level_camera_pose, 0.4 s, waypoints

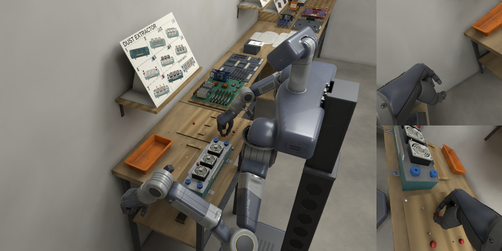R 182 1040 1328, 0 100 0, -95 0 -31, 1, tips 15 35 124, 16 58 126, 7 44 66, -10 40 59, -21 40 53. L -184 910 724, 0 100 -1, 89 -1 -45, 11, tips 15 -29 125, 15 -65 126, 7 -44 74, -10 -40 66, -21 -39 60. Base. Camera 1064, -1 59 80, 100 1 0
R545760582500600500405500469001t500500500i500500500m500500500r500500500l500500500 L454728431500600499589499455011t500500500i500500500m500500500r500500500l500500500 B500500500

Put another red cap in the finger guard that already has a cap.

R541747570500600500405500469000t501507498i501491497m500501497r500502498l500501499 L454728431500600499589499455010t501500500l501500500
